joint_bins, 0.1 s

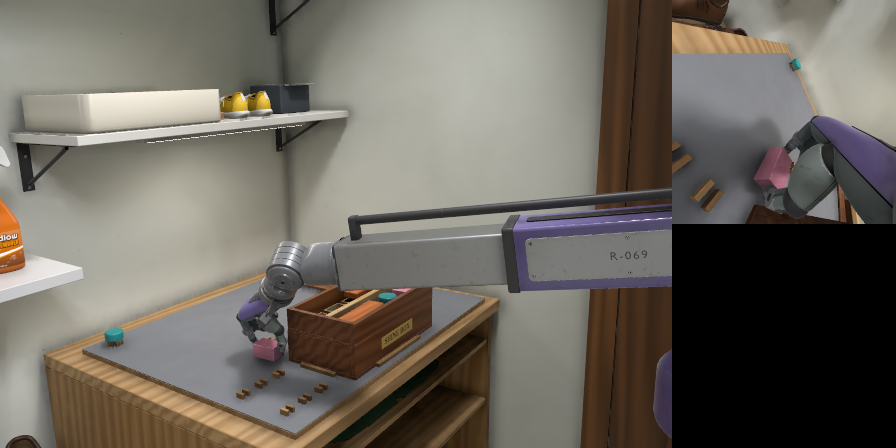R joints -27 82 246 -32 -50 15, 820 297 44, 12 -37 -92, 95 30 0, 25, tips 16 15 122, 16 76 123, 7 34 82, -8 30 74, -17 31 66. Torso joints 694. Base. Camera -134 923 535, 74 -63 -22, -65 -76 -3

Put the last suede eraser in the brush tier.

128 133 127 130 124 125 25 128 128 128 128 128 128 128 128 126 128 128 127 128 127 127 128 128 128 128
